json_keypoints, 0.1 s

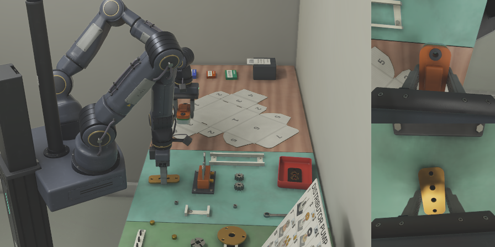R 277 -216 878, 0 0 -100, -48 -88 0, 48. L 462 -35 997, 0 0 -100, -82 57 0, 48. Base. Camera -436 -1711 1911, 42 79 -45, 87 -49 -3
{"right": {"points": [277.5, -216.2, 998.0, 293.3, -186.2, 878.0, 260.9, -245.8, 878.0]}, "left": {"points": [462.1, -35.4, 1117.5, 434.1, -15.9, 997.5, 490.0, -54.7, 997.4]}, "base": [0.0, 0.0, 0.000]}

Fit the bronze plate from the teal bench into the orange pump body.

{"right": {"points": [279.9, -217.8, 1028.4, 291.9, -191.5, 908.4, 266.6, -243.5, 908.4]}, "left": {"points": [461.4, -35.3, 1119.5, 437.6, -18.6, 999.5, 485.3, -51.8, 999.5]}, "base": [0.0, 0.1, 0.000]}
